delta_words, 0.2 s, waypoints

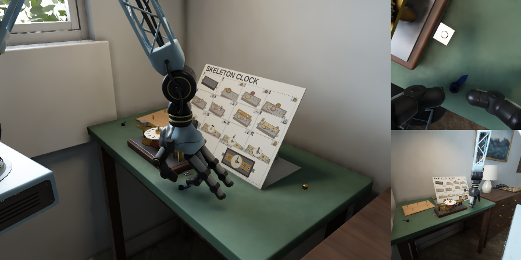R -37 470 716, 0 100 0, 91 0 -42, 26, tips 0 -26 158, 30 125 157, 0 23 161, -30 125 157. Base. Camera 494, 0 40 92, 100 0 0

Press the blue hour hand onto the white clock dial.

R left 1 down 11 near 1 tipaway 0 open 1t500500500i500500500m500500500r500500500 B500500500
